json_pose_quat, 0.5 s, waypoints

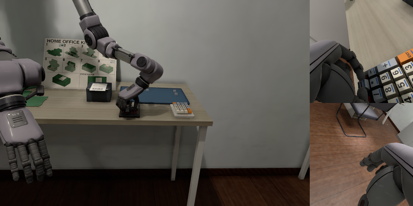R 611 -158 93, 0 0 -100, 100 0 0, 96, tips 15 -12 123, 26 105 124, 5 106 125, -16 106 122, -40 102 103. L 397 303 28, 0 0 -100, 51 86 0, 4, tips 15 -31 108, 22 -57 110, 5 -43 70, -11 -40 63, -27 -38 57. Base. Camera 1139 -298 460, -64 67 -38, 70 71 6
{"right": {"position": [0.611, -0.158, 0.093], "rotation": [0.000, -0.707, -0.707, 0.000], "gripper": 0.096, "thumb": [0.015, -0.012, 0.123], "index": [0.026, 0.105, 0.124], "middle": [0.005, 0.106, 0.125], "ring": [-0.016, 0.106, 0.122], "little": [-0.040, 0.102, 0.103]}, "left": {"position": [0.397, 0.303, 0.028], "rotation": [0.002, -0.267, -0.964, 0.000], "gripper": 0.004, "thumb": [0.015, -0.031, 0.108], "index": [0.022, -0.057, 0.110], "middle": [0.005, -0.043, 0.070], "ring": [-0.011, -0.040, 0.063], "little": [-0.027, -0.038, 0.057]}, "base": [0.000, 0.000, 0.000]}

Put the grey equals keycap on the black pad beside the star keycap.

{"left": {"position": [0.397, 0.303, 0.025], "rotation": [0.001, -0.267, -0.964, 0.000], "gripper": 0.000, "thumb": [0.015, -0.034, 0.108], "index": [0.022, -0.054, 0.109], "middle": [0.005, -0.043, 0.071]}}
